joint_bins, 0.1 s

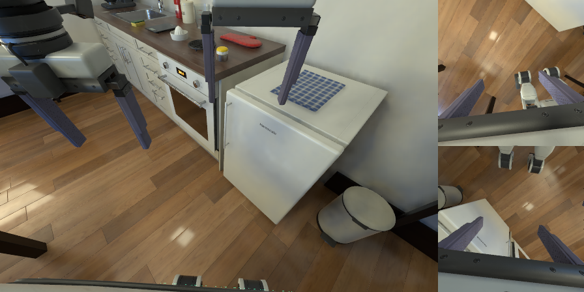R joints 126 15 -98 80 -56 97 -115, 439 -37 1091, 0 0 -100, 0 100 0, 128. L joints 108 55 -78 117 113 -108 67, 360 230 1032, 0 0 -100, 1 -100 0, 128. Torso joints 301. Base. Head 3 49. Camera 148 4 1268, 66 3 -75, 5 -100 0

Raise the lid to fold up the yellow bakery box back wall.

128 128 128 127 128 128 128 255 128 128 128 128 128 128 128 255 128 132 128 123 128 128
